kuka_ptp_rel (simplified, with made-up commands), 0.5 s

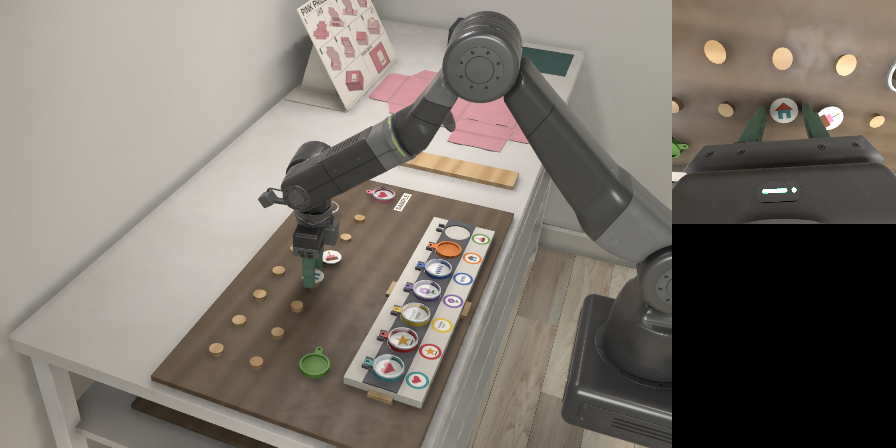R joints -7 56 71 0 53 -2, 652 7 33, 0 0 -100, 16 -99 0, 51. Torso joints 447. Base. Camera 223 1006 886, 30 -77 -56, -93 -37 2

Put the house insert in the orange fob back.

PTP_REL {A1 0.02, A2 0.10, A3 -0.03, A4 0.00, A5 0.03, A6 -0.02}
GRIP(33.9)
